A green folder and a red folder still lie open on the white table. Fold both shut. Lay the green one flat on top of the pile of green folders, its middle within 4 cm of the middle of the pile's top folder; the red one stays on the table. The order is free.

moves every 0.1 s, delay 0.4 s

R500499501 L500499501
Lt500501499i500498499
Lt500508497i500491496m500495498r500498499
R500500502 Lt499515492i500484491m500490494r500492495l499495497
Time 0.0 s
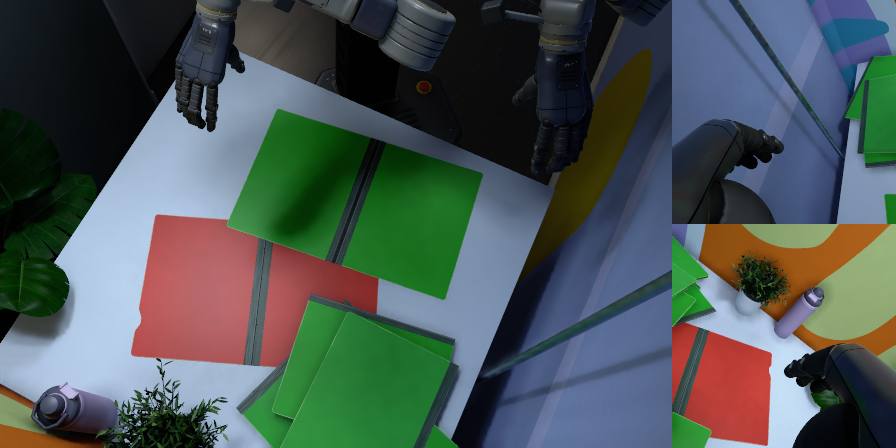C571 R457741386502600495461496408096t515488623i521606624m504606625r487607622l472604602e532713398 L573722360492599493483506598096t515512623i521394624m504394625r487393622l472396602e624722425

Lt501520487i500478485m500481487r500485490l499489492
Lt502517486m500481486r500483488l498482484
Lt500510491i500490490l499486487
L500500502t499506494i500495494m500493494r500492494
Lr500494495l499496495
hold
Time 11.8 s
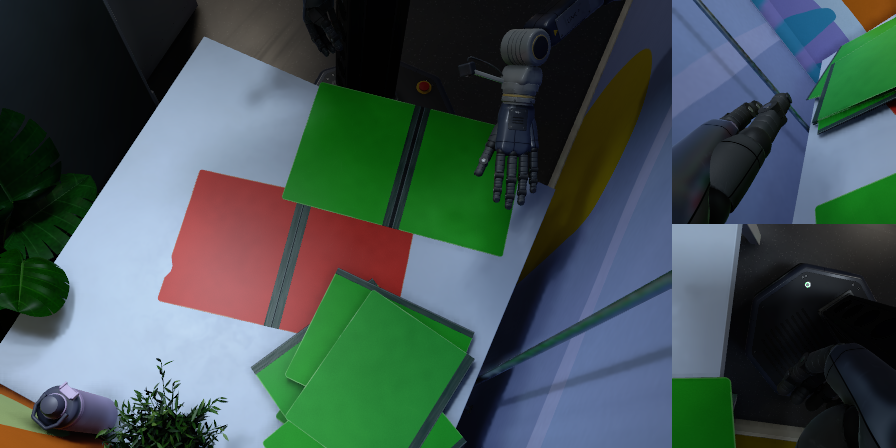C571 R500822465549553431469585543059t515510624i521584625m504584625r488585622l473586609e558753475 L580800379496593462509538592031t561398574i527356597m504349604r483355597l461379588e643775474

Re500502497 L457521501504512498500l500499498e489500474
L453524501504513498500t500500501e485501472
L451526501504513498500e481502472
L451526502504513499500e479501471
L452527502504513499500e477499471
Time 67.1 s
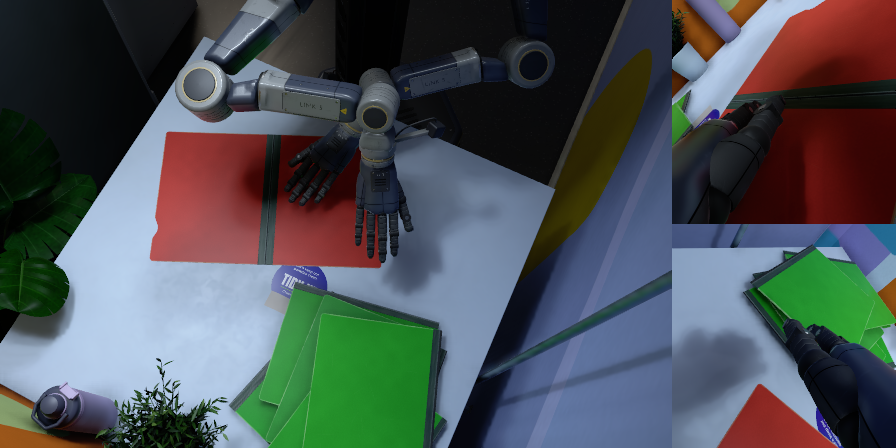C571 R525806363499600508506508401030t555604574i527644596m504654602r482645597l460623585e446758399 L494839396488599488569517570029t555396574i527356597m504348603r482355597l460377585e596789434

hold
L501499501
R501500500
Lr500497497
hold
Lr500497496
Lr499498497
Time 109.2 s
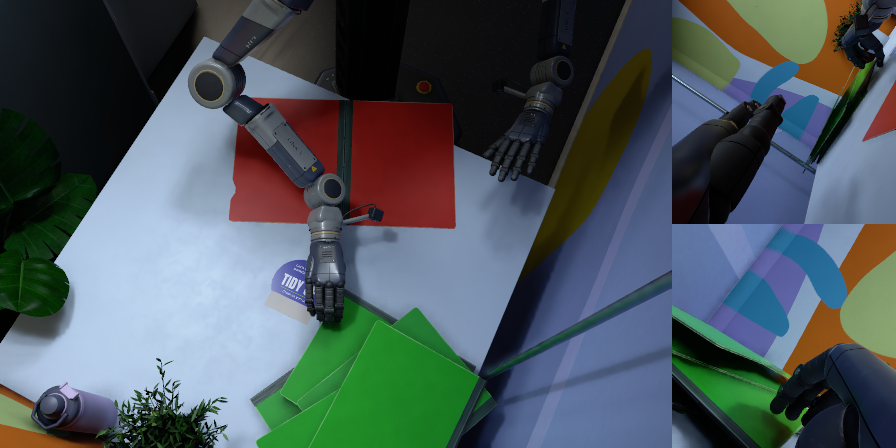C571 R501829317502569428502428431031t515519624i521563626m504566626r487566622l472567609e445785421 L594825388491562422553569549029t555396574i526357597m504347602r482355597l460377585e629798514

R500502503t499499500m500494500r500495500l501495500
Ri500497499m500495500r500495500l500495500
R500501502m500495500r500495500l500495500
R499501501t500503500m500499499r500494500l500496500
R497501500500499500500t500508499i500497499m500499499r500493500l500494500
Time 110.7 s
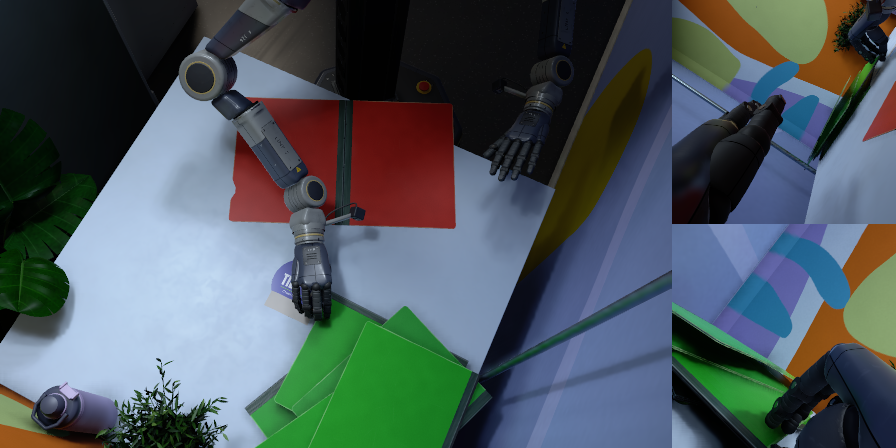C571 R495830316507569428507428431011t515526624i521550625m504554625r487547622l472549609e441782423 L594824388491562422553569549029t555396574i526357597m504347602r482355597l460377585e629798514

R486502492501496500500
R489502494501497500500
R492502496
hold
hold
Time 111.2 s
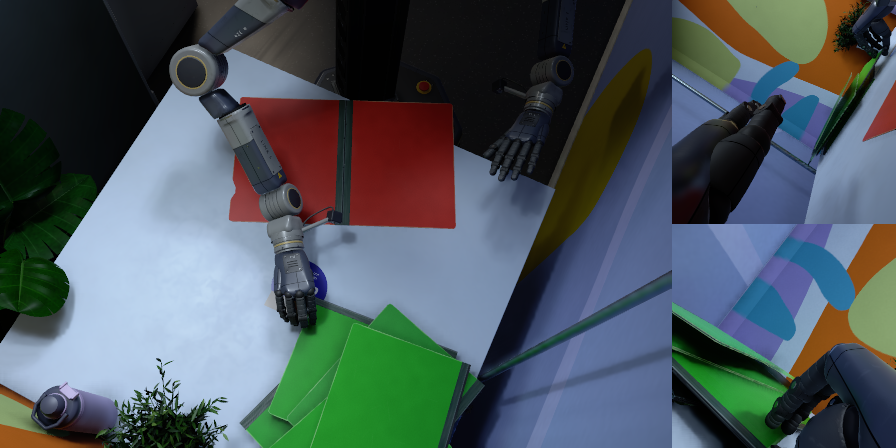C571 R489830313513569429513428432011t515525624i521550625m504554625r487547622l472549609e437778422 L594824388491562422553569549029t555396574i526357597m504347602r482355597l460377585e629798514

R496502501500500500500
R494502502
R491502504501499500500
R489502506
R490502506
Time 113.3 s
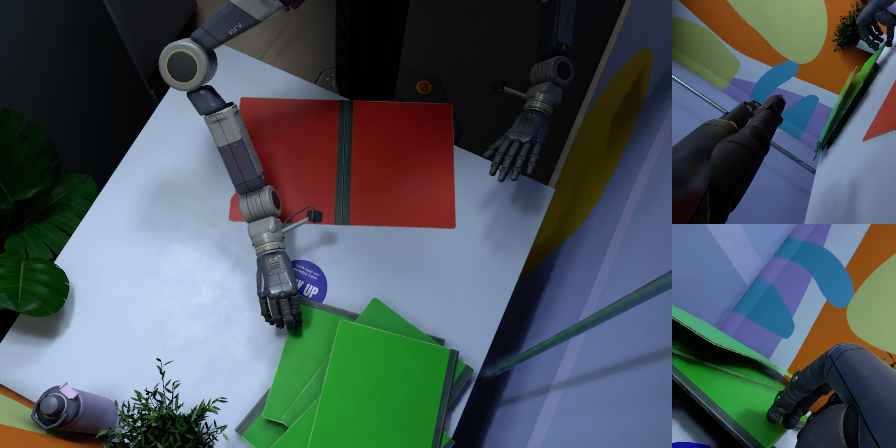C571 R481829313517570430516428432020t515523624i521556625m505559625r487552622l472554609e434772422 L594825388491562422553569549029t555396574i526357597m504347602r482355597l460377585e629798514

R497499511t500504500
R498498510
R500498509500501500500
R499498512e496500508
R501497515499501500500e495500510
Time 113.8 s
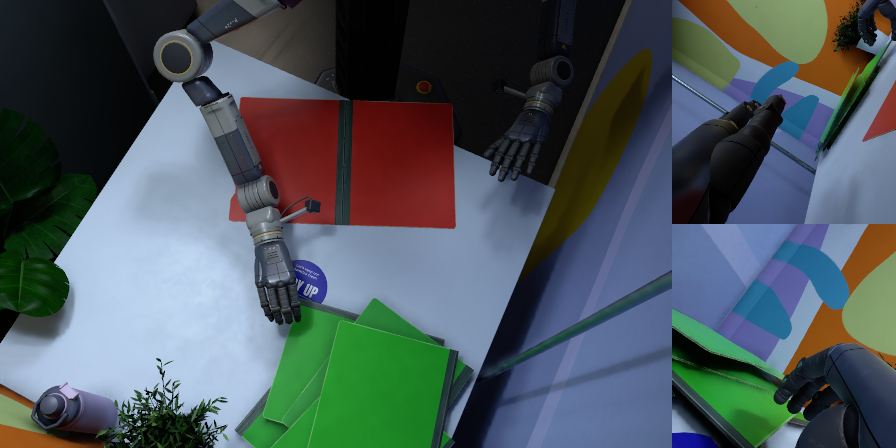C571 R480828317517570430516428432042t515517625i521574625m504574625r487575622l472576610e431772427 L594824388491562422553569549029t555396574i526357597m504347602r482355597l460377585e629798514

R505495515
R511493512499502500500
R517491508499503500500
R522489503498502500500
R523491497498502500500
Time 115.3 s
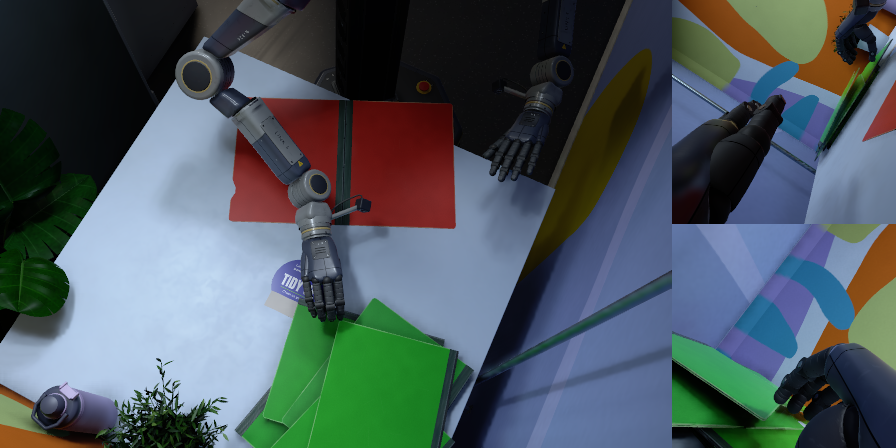C571 R502823317511567427511426434040t515519624i521574625m504574625r487575622l473577610e439781423 L594824388491562422553569549029t555396574i526357597m504347602r482355597l460377585e629798514

hold
Rt500504500i500495500m500496500r500495500l500497500
R502500500499500500500t500505500r500494500
R503501499498500501500t500505500i500495500m500496500r500494500l500497500
R505502497497500502500t500504500i500496500m500496500r500496500l500496500
R507503495497500502500t500501500i500499500m499499500l500495500
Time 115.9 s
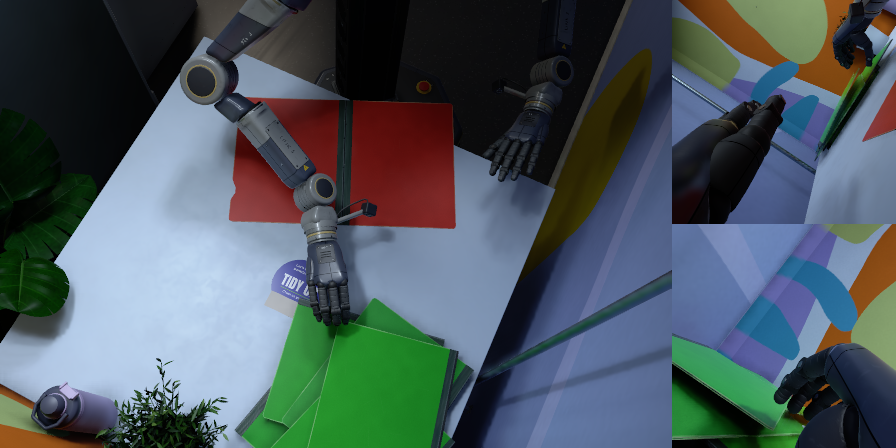C571 R504823315511567427511426434040t515519624i521574625m504574625r487575622l473577610e442782421 L594825388491562422553569549029t555396574i526357597m504347602r482355597l460377585e629798514

R508503493496500503500t500504499i500497499m500499500
R507502492496500503500t500503500i500499500m500498500
R506501491t500503500i500498500m500499500
R504501489498500501500t500506499i500496500m500498500
R503500488t500501500i500499500m499500500
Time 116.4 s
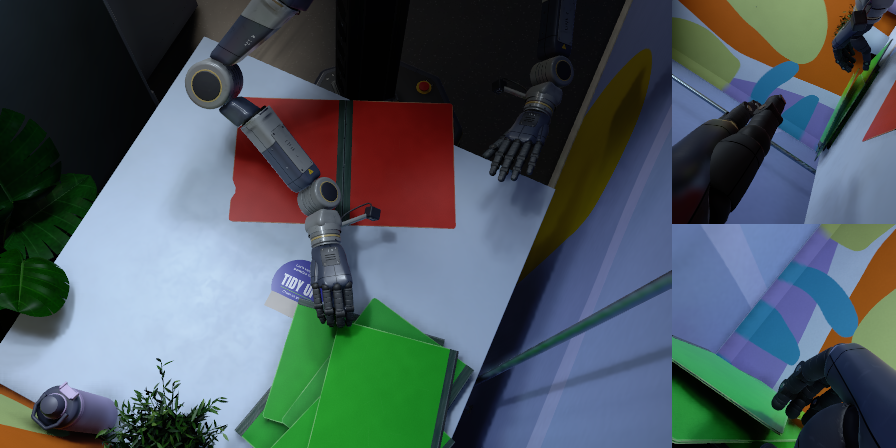C571 R506824313509565424512424437028t515525624i521568626m504568625r487568622l472571610e444783419 L594825388491562422553569549029t555396574i526357597m504347602r482355597l460377585e629798514

R502499488t500499500i500501500m500499500
R502499489
R502499491
R501499494
R500499496
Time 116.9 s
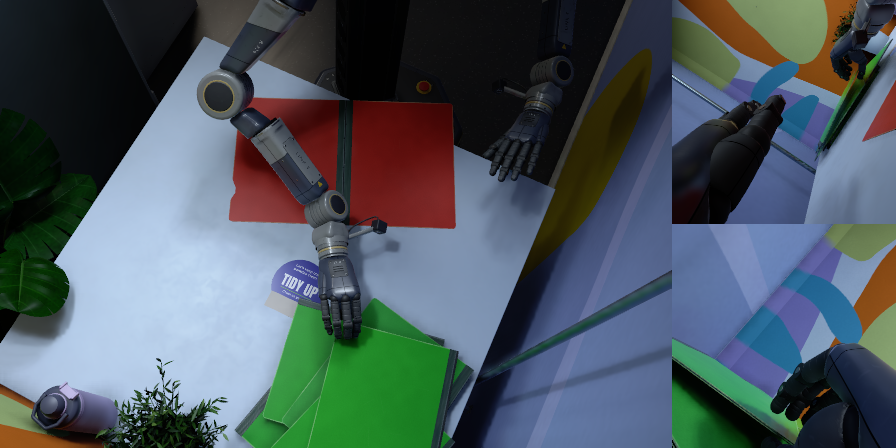C571 R509825307507561421515421440020t515530624i521564625m504567625r487567622l472569610e450784414 L594825388491562422553569549029t555396574i526357597m504347602r482355597l460377585e629798514

hold
hold
R500499501
hold
Rt500503500i500496500m500496500r500495500l500495500
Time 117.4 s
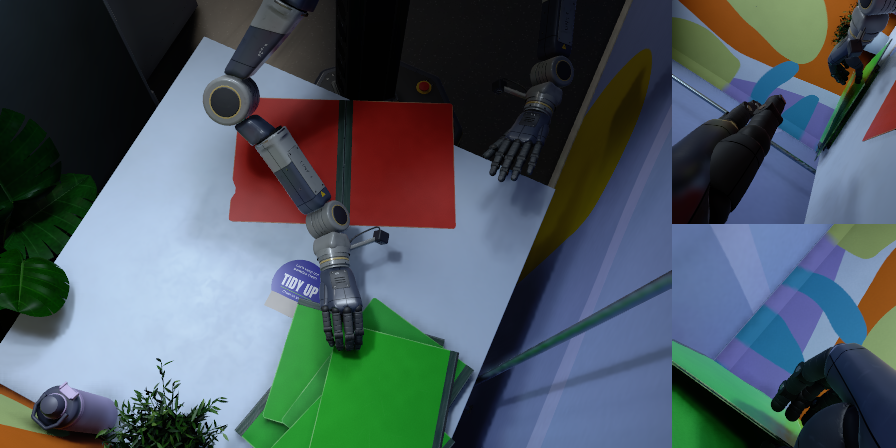C571 R510825302507561421515421440024t515528624i521566625m504566625r487567622l472569610e453783410 L594825388491562422553569549029t555396574i526357597m504347602r482355597l460377585e629798514

R500500502498500500500t500504500i500495500r500494500l500494500
R500500503496500499500i500495500m500496500r500494500l500494500
R500499503496500499500t500504500i500495500m500496500r500494500l500494500
R499498503496500499500t500503500i500495500m500496500r500494500l500494500
R499499504495499499500t500504500i500495500m500496500r500494499l500494500
R499499504495500500500t500504500i500495500m500495500r500494499l500494500
R499498503496500500500t500504500i500495500m500496500r500494500l500495500
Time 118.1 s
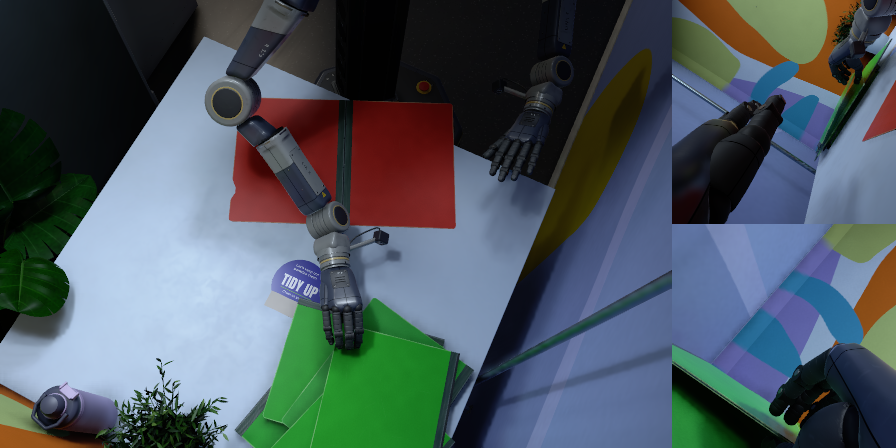C571 R510825302508558419514419443016t515531624i521561625m504562625r487561622l472563610e453784410 L594825388491562422553569549029t555396574i526357597m504347602r482355597l460377585e629798514

R500498503496499499500t500499500i500494500m500495500
R500498502496500499500i500499500m500495500r500501500
R500498502t500502499i500497499m499500500r501498499l501498499
R500498501499500500500t500512497i500496498m500500499r501498499l500497500
R500498501t501519494i499491496m500499498
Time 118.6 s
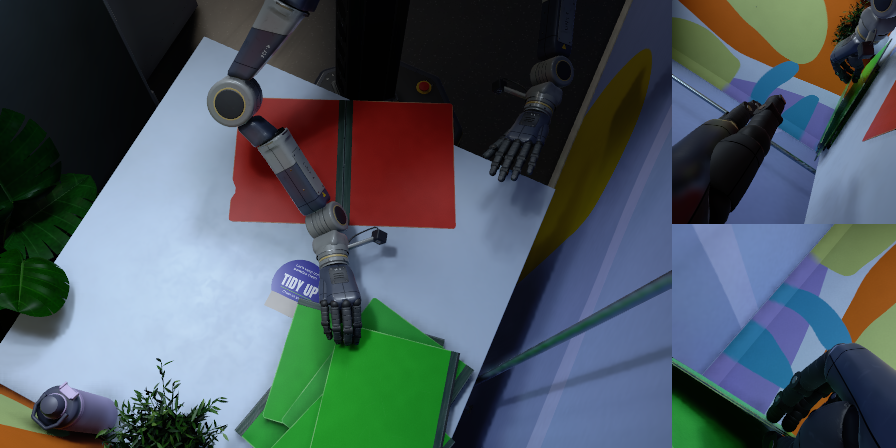C571 R509825304509551415514414450006t515534625i521555626m504556625r487553622l472554610e454785411 L594825388491562422553569549029t555396574i526357597m504347602r482355597l460377585e629798514

R500497501499500500500t502521493i499489496m501496498r500497499
R499495501498500499500t502518494i499488495
R499492502497499499500i499487495r500496498
R498489502496499499500m500496498
R498486501496500498500r501496498
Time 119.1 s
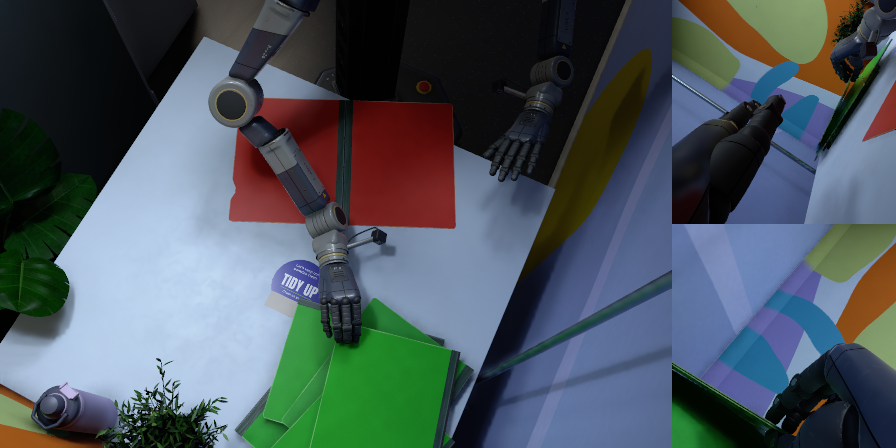C571 R509824304509548413513413453001t515537624i521553626m504554625r488552622l472551610e455785411 L594825388491562422553569549029t555396574i526357597m504347602r482355597l460377585e629798514

R498484501495500498500
R498481502495500498500
R498479502496500497500
R497476501496500497500
R497475501496500497500e493492498
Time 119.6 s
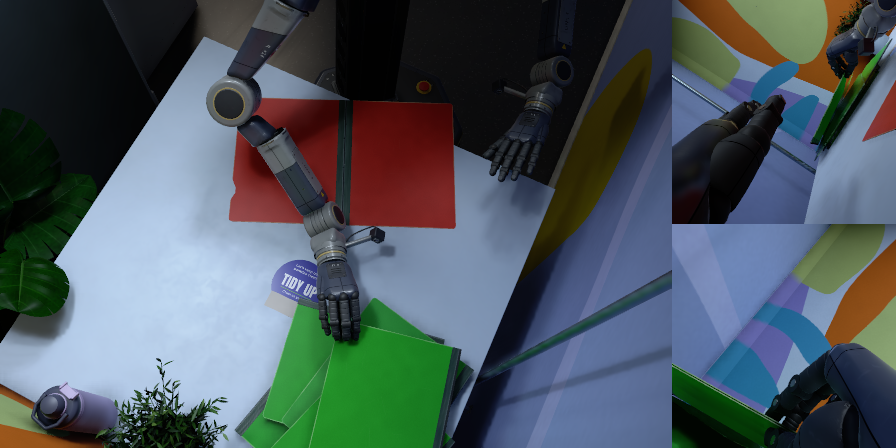C571 R509818304511541410512409460000t516538624i522552626m504552624r487551621l472550610e454784411 L594825388491562422553569549029t555396574i526357597m504347602r482355597l460377585e629798514

R498477502497500497500
R499481502498500498500
R498485501498500498500
R499490501
R500495501
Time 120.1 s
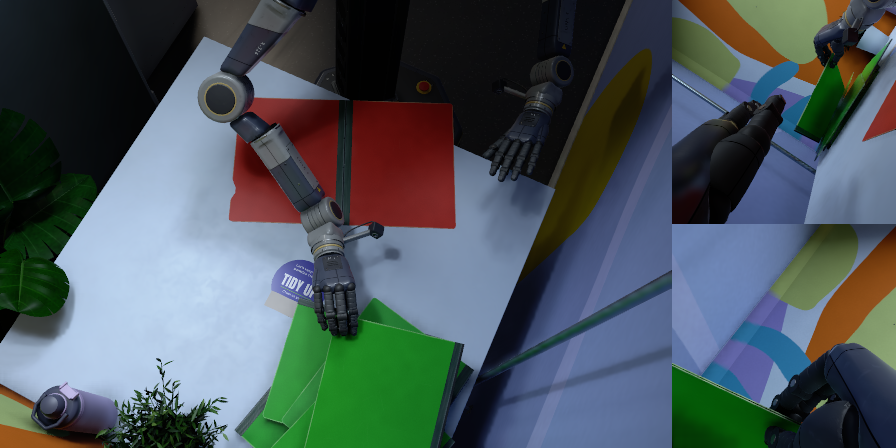C571 R508807304513534407507406467000t516539624i522552626m504552624r488551621l472550610e450782411 L594825388491562422553569549029t555396574i526357597m504347602r482355597l460377585e629798514

hold
hold
R500495501t502518492i497485493m500496498r501495498
R500490502t502519492
R499484503500501500500t502520491i498483492m500495498l501499500
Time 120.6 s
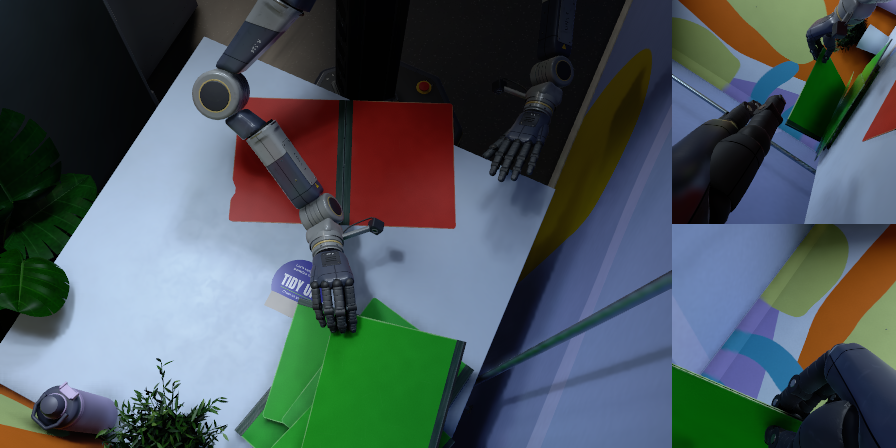C571 R507801304514531406505405469000t516539624i522552626m504552624r488551621l472550610e448780412 L594825388491562422553569549029t555396574i526357597m504347602r482355597l460377585e629798514

R498478503501501500500
R498473503
R498471504501501500500
R498469504502501500500
R497469506502501500500e490490502
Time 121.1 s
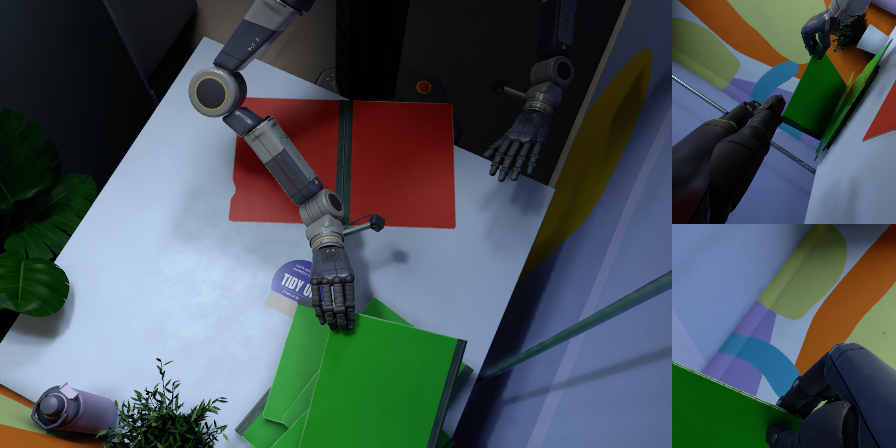C571 R507796305513532406505405469000t515540623i519552625m504552624r488551621l472550610e447780412 L594825388491562422553569549029t555396574i526357597m504347602r482355597l460377585e629798514

R497468508502502500500e489488502
R496467508502502500500
R495467509501502500500
R495468510501502501500
R496469509502502500500t501519493i500482492e490480498
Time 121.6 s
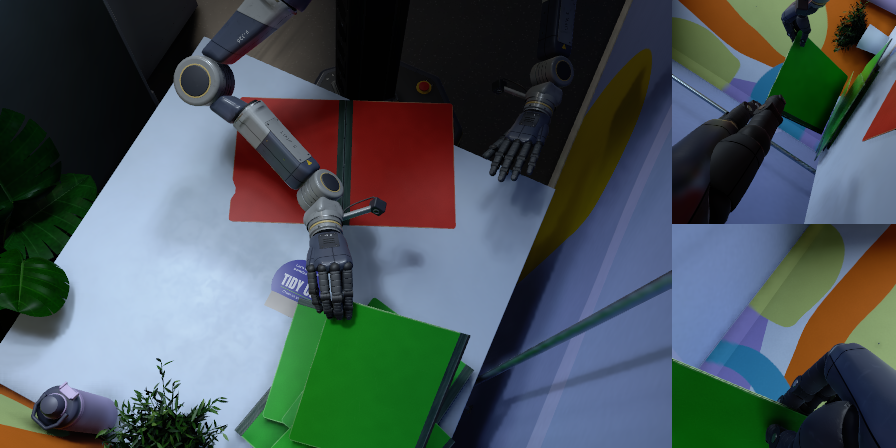C571 R505780307511536407504407465000t516540623i519552626m504552624r488550621l473549610e441775415 L594825388491562422553569549029t555396574i526357597m504347602r482355597l460377585e629798514

R496473507502501500500e492480497
R497480506501501500500
R499487505
hold
hold
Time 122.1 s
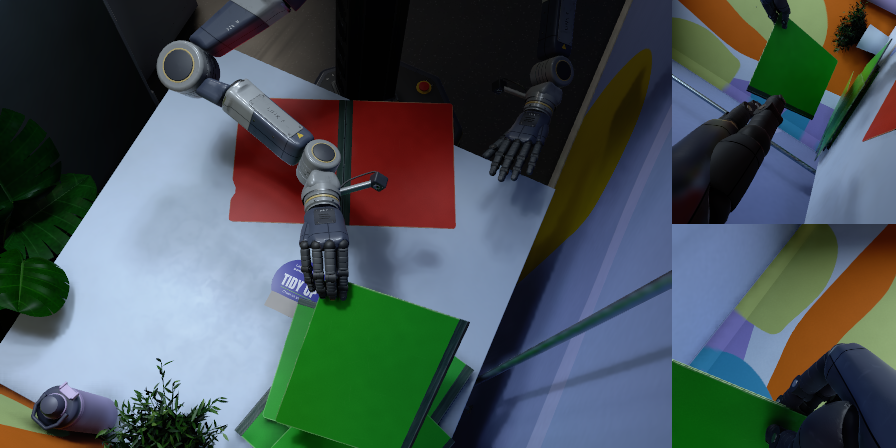C571 R503764311508539408504408461000t516540623i520552626m504552624r488550621l473549610e435767416 L594825388491562422553569549029t555396574i526357597m504347602r482355597l460377585e629798514

R499499501
hold
hold
hold
R499497503500501500500t500519492i496484492m501496498 L499497499
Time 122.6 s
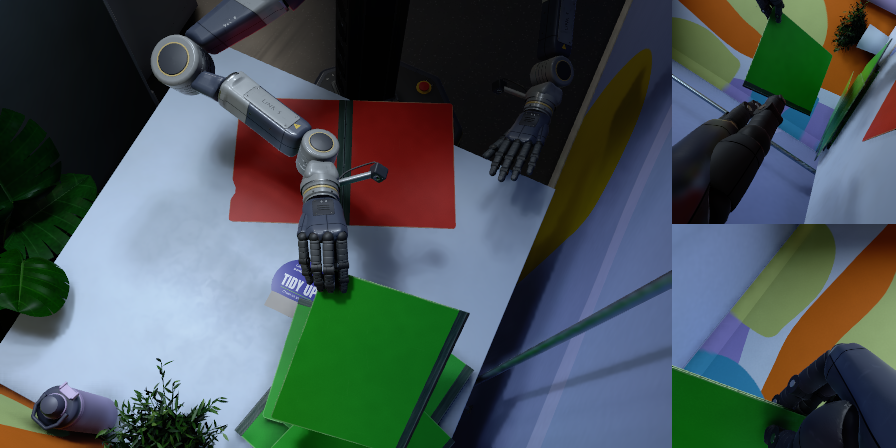C571 R502758312507540409503409460000t516539624i523552626m504552624r488551622l473549610e433763416 L594825388491562422553569549029t555396574i526357597m504347602r482355597l460377585e629798514

R496494505501502500500t500517493i496484493 L497494497500500501500
R492491508501503500500i495485493m501497498 L494490495501500502500
R489489512501504500500i493487494r501494497 L493486492502499502500
R486485515502505500500t501518493m500498499e491486506 L490482489502499503500
R483482518503507500500t503517494e490481506 L488479486502498504500
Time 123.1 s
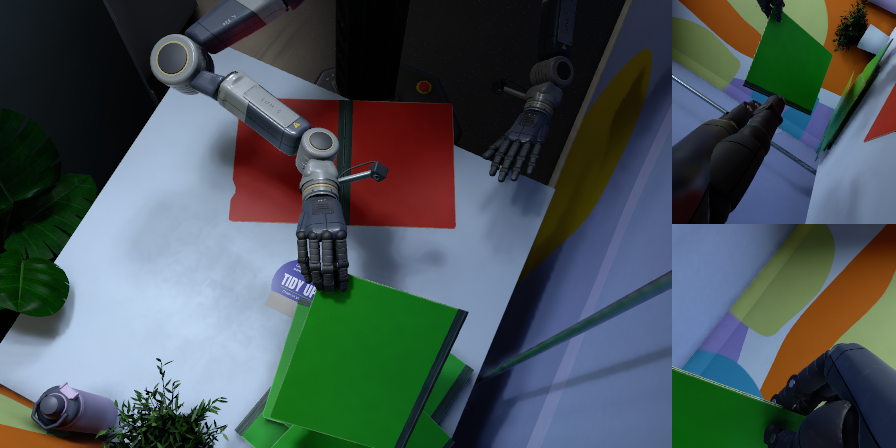C571 R502758313506541409503409459000t517539624i526551625m504552624r488551622l473549610e433763416 L594824387491562422553569550029t555396574i526357597m504347602r482355597l460377585e630798514

R481479520504508499500e489481508 L487477485502498504500
R478477522504508499500e490480510 L486475484502499505500
R477476523504509500500e489479511 L486475484502499505500
R477476524504509500500t503517494i498487494e490479512 L486476484502498504500
R476478523504509500500e491479513 L485476484502498504500
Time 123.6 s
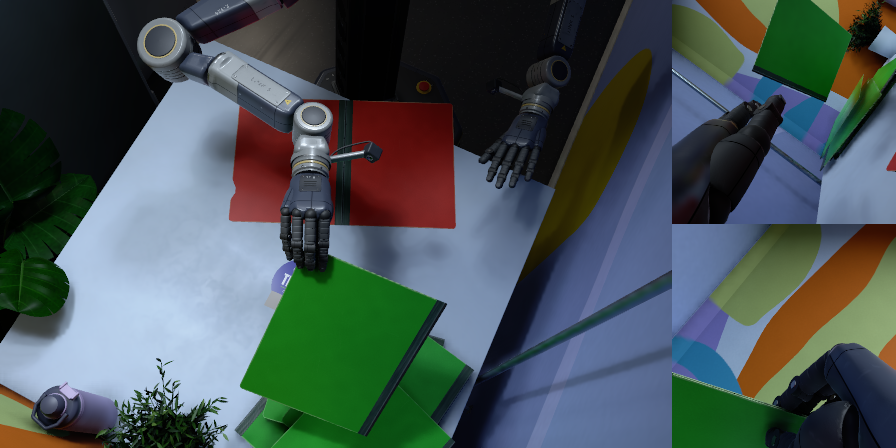C571 R494750320497545411498411455000t515538624i522551625m504552624r488551621l473549610e429757419 L588815381489565425547570554029t555396574i526357597m504347602r482355597l460377585e637795505

R475479522504509499500e492480514 L484478484502498504500
R474480521504508499500e492482517 L482481483502498504500
R472481520504508499500e491482520 L480484483501498504500
R470482519503508499500 L478487484501498504500
R469483518503508499500 L476489484501497504500
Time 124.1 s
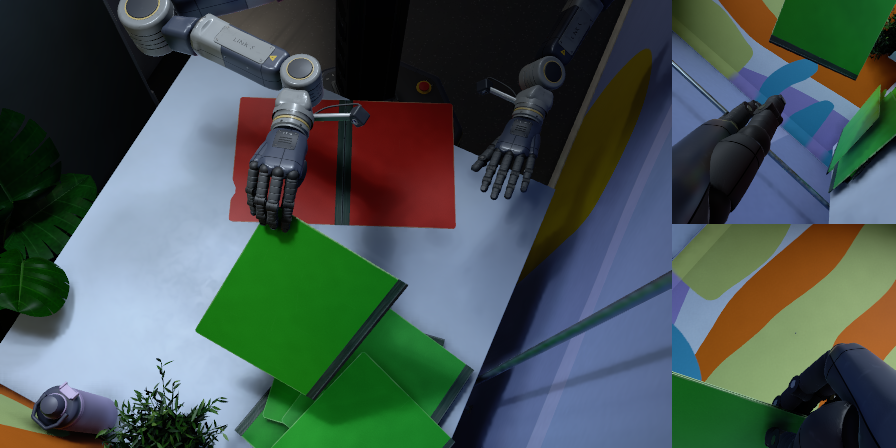C571 R480738333483553417489415448000t515538624i522551625m504552624r488551621l473549610e423745426 L580802371486568428540571559029t555396574i526357597m504347602r482355597l460377585e646789487

R467485517503508499500 L475491483500497503500
R466486516503507499500e495489529 L475492483500498503500
R466487515503507499500e496495527 L474492483500498504500e480502472
R466487515503507499500t504516494e497510519 L474491483500497504500e479501472
R466487515503507498500e499521512 L475491483501497503500e477501473
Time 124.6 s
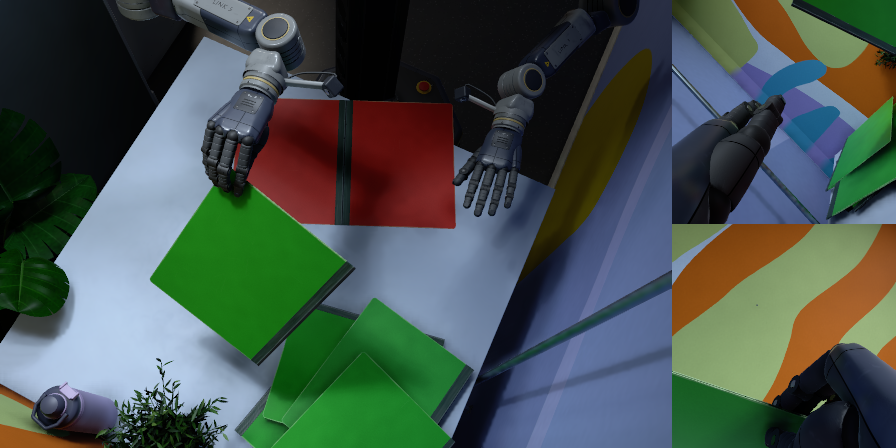C571 R465730342474559424480419445000t515538624i522551625m504552624r488551621l473549610e418737439 L569795362484569430533571562029t555396574i526357597m504347602r482355597l460377585e642788468

R466487515503507498500e500523506 L475492483501498503500e477499474
R470488514503506499500e501523501 L476493484500498504500e478498476
R474489513502506499500e502521496 L478493486500497503500
R479491511502505499500e502518494 L481493488500498502500
R483493509501504500500e503515493 L485494491500499502500
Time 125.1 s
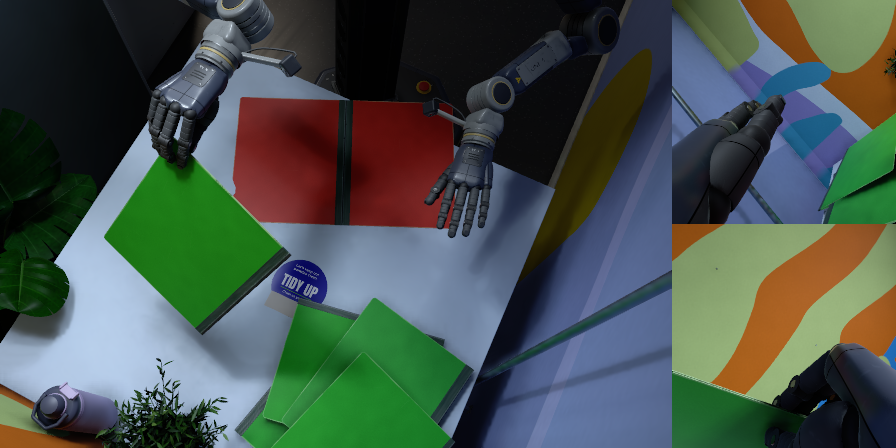C571 R445723351466565432470424443000t515538624i522551625m504552624r488551621l473549610e416739451 L554791352483570430525571565029t555396574i526357597m504347602r482355597l460377585e631790453

R488494506501503500500e502510493 L490496494500499502500
R493496504e502505495 L494497496
R498497503e501503498 L498498499
Re500502500
L500499502
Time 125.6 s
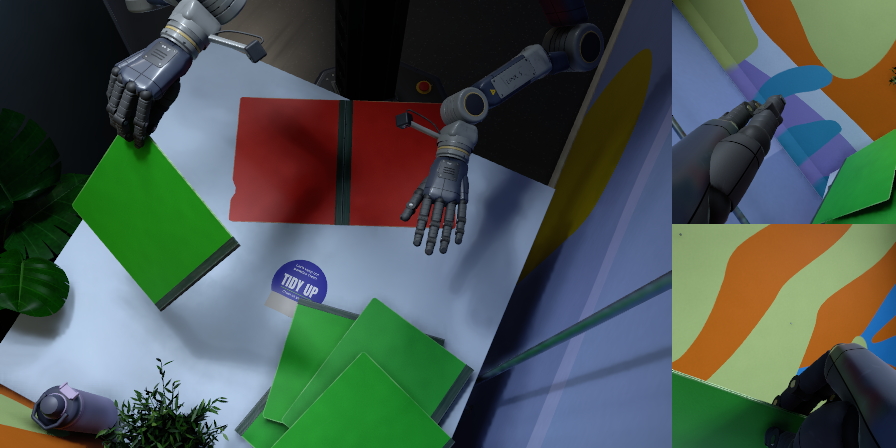C571 R430719357460569439462427442000t515538624i522551625m504552624r488550621l473549610e417749450 L542788343482570431518572567029t555396574i526357597m504347602r482355597l460377585e620787441

hold
hold
hold
L501499501
R501499503 L502499501
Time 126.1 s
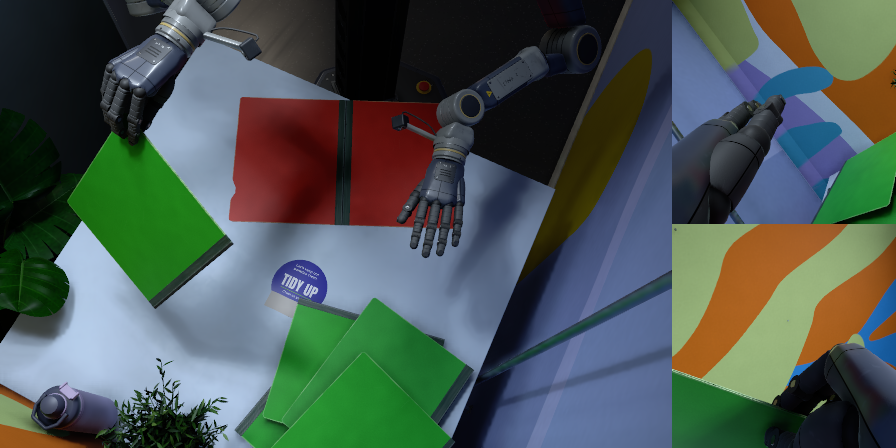C571 R429718358460569440462428442000t515538624i522551625m504552624r488550621l473549610e418751449 L540787343482570431518572567029t555396574i526357597m504347602r482355597l460377585e619787440

Rt505516494i498486493
R501498502
L500499502
hold
Rt502516494i494485493 Lt503502501i500502502
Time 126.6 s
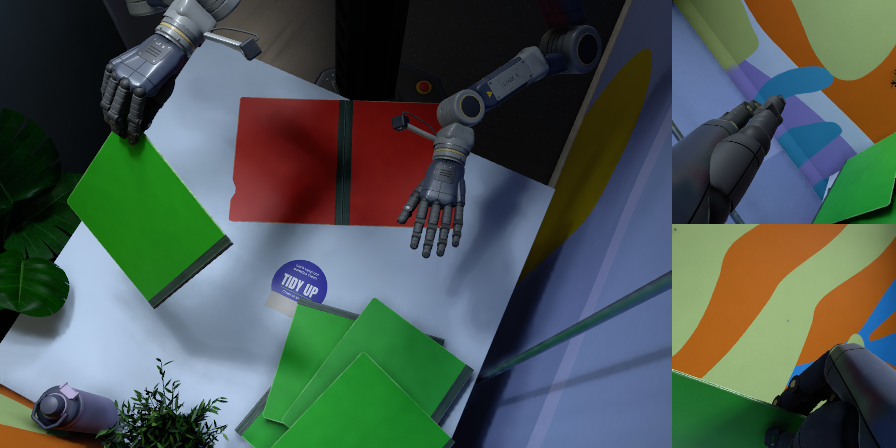C571 R429718358460569440462428442000t515538624i522551625m504552624r488550621l473549610e418751449 L540787342482570431518572567029t555396574i526357597m504347602r482355597l460377585e619787440

R501499502 Lt519519511i499509510m500506506r501502503
Lt522547530i497519518m500517514r502511510l502503504
Lt501575544i496528522m500533520r503519516l505508510
Lt457590541i496527518m500534515r504527518l509516515
Lt445573523m500528509r503526514l509516514
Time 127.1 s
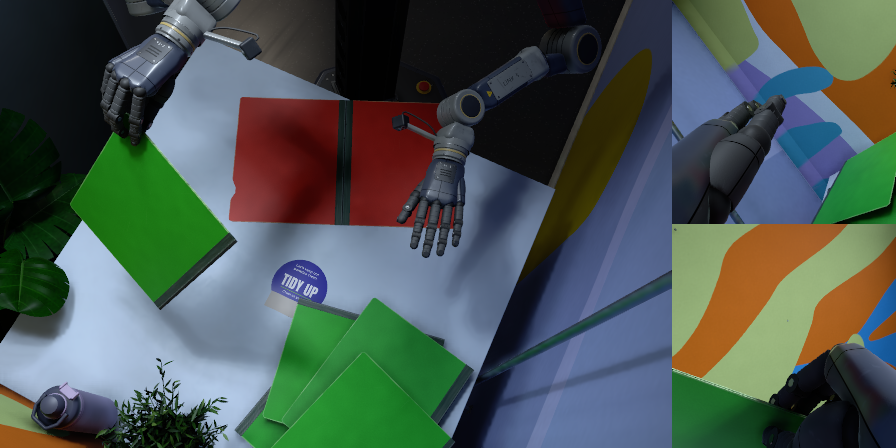C571 R429718358460569440462428442000t517538624i524551625m504551624r488550621l473549610e417751449 L540787343482570431518572567030t557397575i526358598m504347602r482355597l460377585e619787440

Lt454542505i499510504m500515503r502520508l506510508
Lt478520497m500507502l503504503
Lt489508498l501501501
hold
R501501502 L501501501
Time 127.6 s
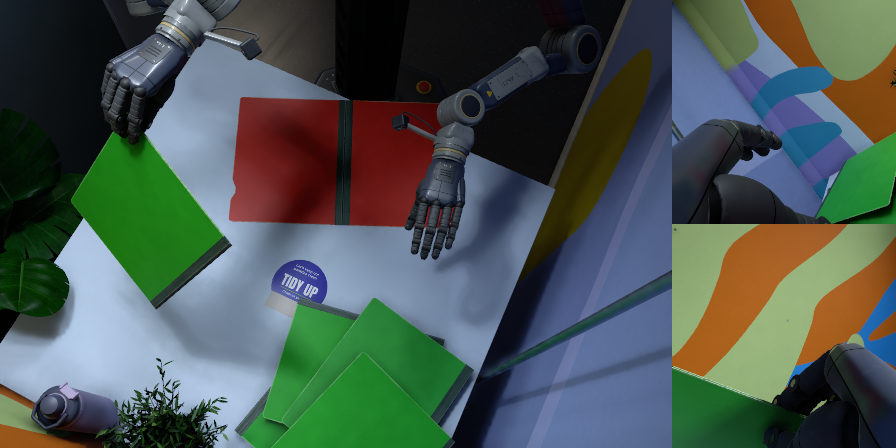C571 R429718358460569440462428442000t516538624i522551625m504551624r488550621l473549610e418751449 L540787343482570431518572567089t540493626i522390622m504386624r486383618l469391599e619787440

R501507502e500508498 L501507501e499509500
R501514501e500516498 L501515501e499517499
R501520501e500521498 L500521501e499521500
R501525501e501525500 L500524501e498523502
R500523502e501524500 L501522502e499522501
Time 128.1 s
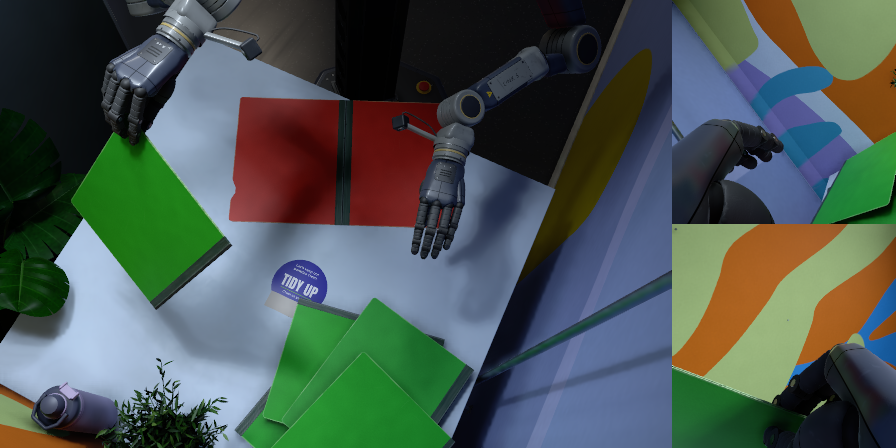C571 R429719358460569440462428442000t516538624i522551625m504551624r488550621l473549610e418751449 L541788342482570431518572567096t515512623i521394624m504393626r487393621l472396602e619787440

R500519502e500521499 L501520502e500521500
R501518502e500520499 L501520501e499520499
R501519502e500520499 L500520501e499520499
R501519502e500520499 L500519501e500520499
R501519502e500520498 L501519501e500520499
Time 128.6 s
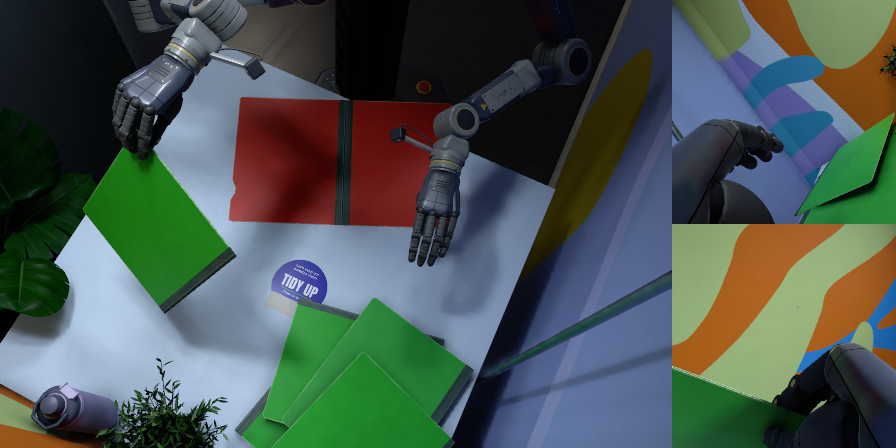C571 R429731358460569440462428442000t516538624i522551625m504551624r488550621l473549610e418763450 L540799343482570431518572567096t515512623i521394624m504393626r487393621l472396602e618799441

R501515501e500517497 L501516501e501518498
R501509501e499511497 L501509501e501513497
Le500505498
hold
hold
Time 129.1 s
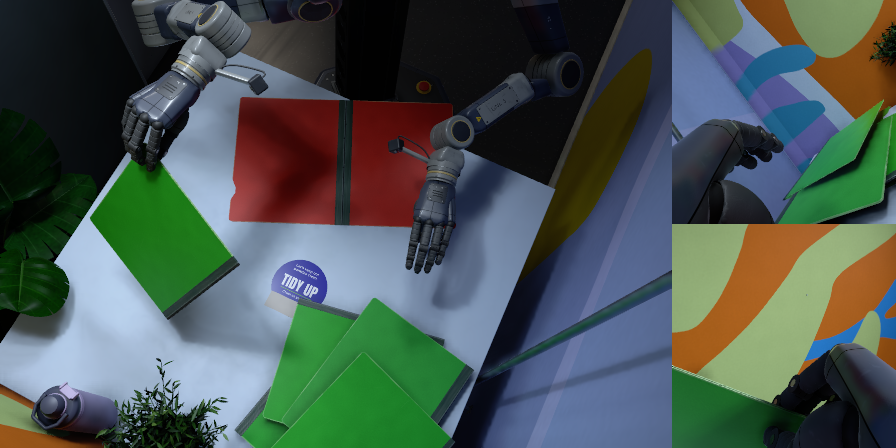C571 R429743358460569440462428442000t516538624i522551625m504551624r488550621l473549610e418775450 L541812342482570431518572567096t515512623i521394624m504393626r487393621l472396602e618810441

hold
hold
hold
hold
hold
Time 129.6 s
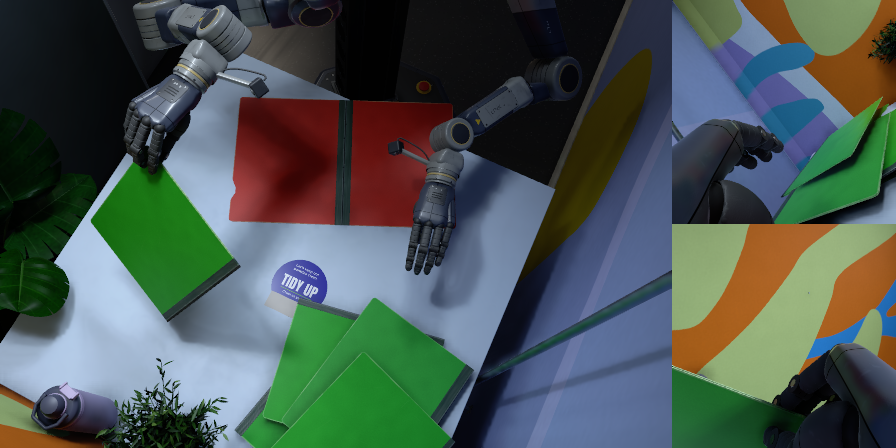C571 R429744358460569440462428442000t516538624i522551625m504551624r488550621l473549610e418777449 L541813342482570431518572567096t515512623i521394624m504393626r487393621l472396602e618813440

Rm500499500
hold
hold
hold
hold
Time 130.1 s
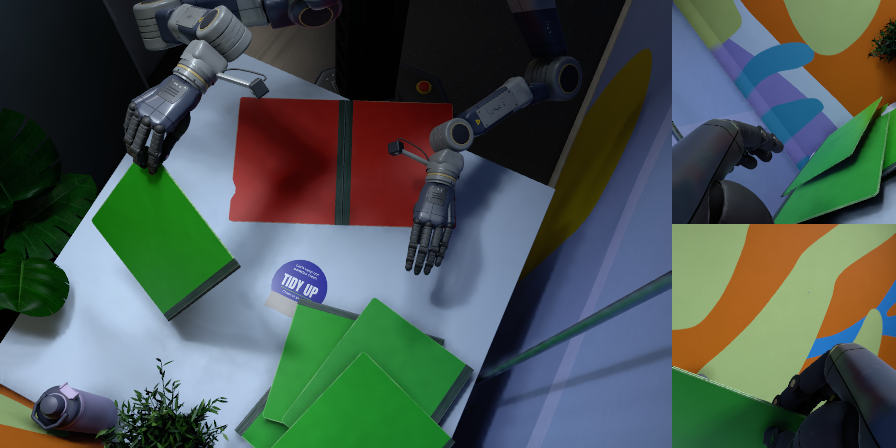C571 R429744358460569440462428442000t516538624i522551625m504551624r488550621l473549610e418777449 L541813342482570431518572567096t515512623i521394624m504393626r487393621l472396602e618813440

hold
hold
hold
hold
hold
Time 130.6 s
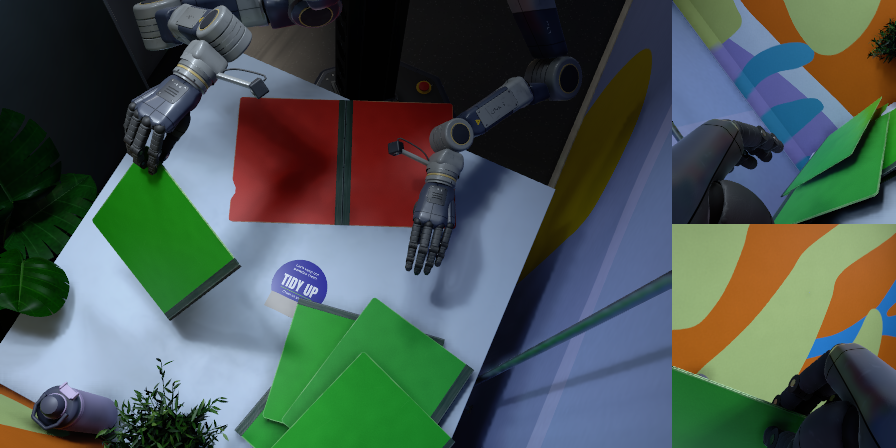C571 R429744358460569440462428442000t516538624i522551625m504551625r488550621l473549610e418777449 L541813342482570431518572567096t515512623i521394624m504393626r487393621l472396602e618813440

hold
hold
hold
hold
hold
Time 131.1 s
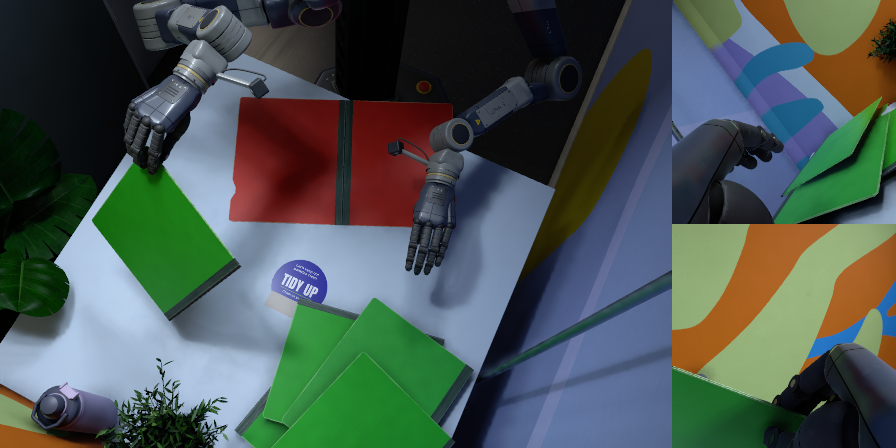C571 R429744358460569440462428442000t516538624i522551625m504551625r488550621l473549610e418777449 L541813342482570431518572567096t515512623i521394624m504393626r487393621l472396602e618813440

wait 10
Rt502515495r500497498
hold
hold
hold
hold
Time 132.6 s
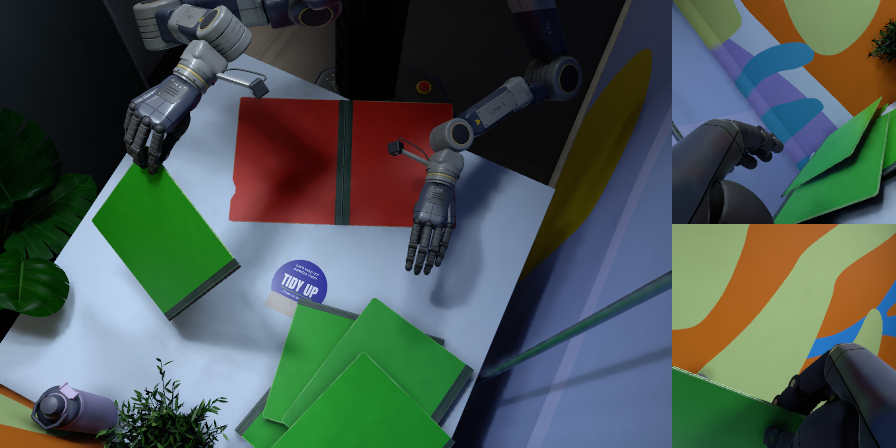C571 R429744358460569440462428442000t516538624i522551625m504551625r488550621l473549610e418777449 L541813342482570431518572567096t515512623i521394624m504393626r487393621l472396602e618814440

hold
hold
hold
hold
hold
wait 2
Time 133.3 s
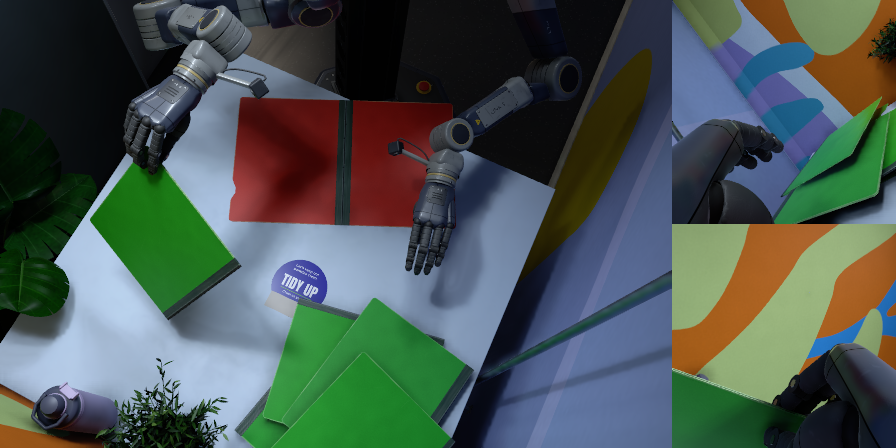C571 R429744358460569440462428442000t516538624i522551625m504551625r488550621l473549610e418777449 L541813342482570431518572567096t515512623i521394624m504393626r487393621l472396602e618814440

L498502500499499500500t500490502i500510502m500505500r500506501l500503502
L494504497499498501500t500483502i500517502m500512500r500513501l501509505
L489507493499497501500i500516501r500513500
L485510490498496500500t500489500i500512500m499511500r500511500l501509504
L483512488497495500500t500491500i500511500m499511500r500511500l500509503e476502492
L482513488497495501500t500490500i500512500m500511500r500512500l500509502e475500491
L485512489498496501500t500489500i500512500m500512500r500512500l500512501
L488510490498497500500t500491500i500512500m500512500r500512500l500513500
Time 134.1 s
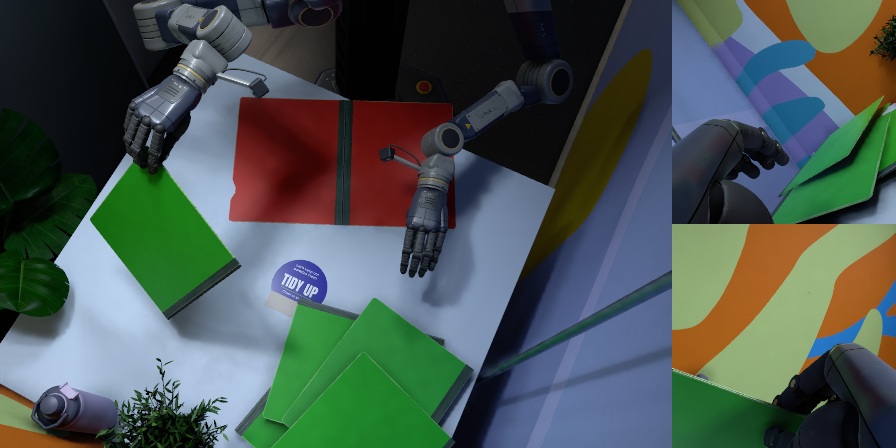C571 R429744358460569440462428442000t516538624i522551625m504551625r488550621l473549610e418777449 L537816340483569429515573567074t515496625i521411626m504404626r487406622l472404606e614815439

L493508492498498500500t500492500i500505500m500512500r500512500l500512500
L496506494t500491500i500506500m500512500r500507500l500510500
L498504495499499500500t500498499i500504499m500501499r500506500
L498504495t501491498i499508499m500502499
L499504495499499500500t500498500i500501500m500502500
